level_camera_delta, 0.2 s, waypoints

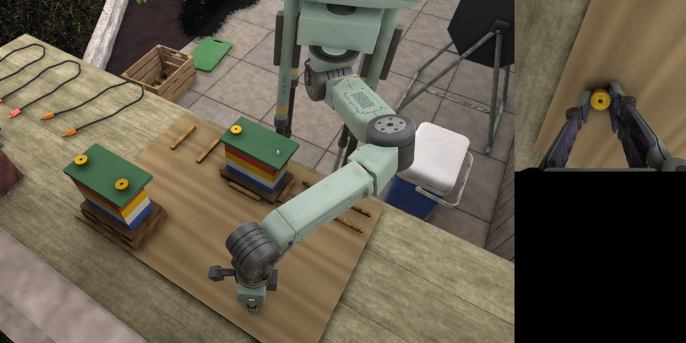R -7 792 255, 0 100 0, 9 0 100, 25. Base. Camera 824, 0 80 61, 100 0 0

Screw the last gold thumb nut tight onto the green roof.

R501493505500495500476 B500500500
